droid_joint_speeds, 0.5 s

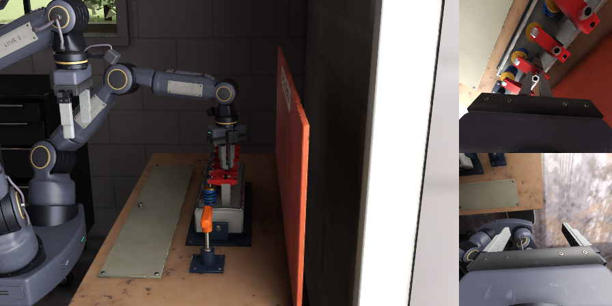R joints -114 15 -118 71 -8 114 -7, 309 -276 437, 0 0 -100, 0 -100 0, 110. L joints -18 46 -16 52 -9 85 127, 603 173 192, 0 0 -100, 87 49 0, 14. Torso joints 587. Base. Camera 672 -1367 738, -4 95 -32, 100 4 -1

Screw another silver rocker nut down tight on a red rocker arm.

[0.00, 0.00, 0.00, 0.00, 0.00, 0.00, 0.00, 0.00, 0.04, 0.00, 0.08, -0.01, -0.05, 0.01, -0.40, 1.00, 0.000, 0.000, 0.000, 0.000]
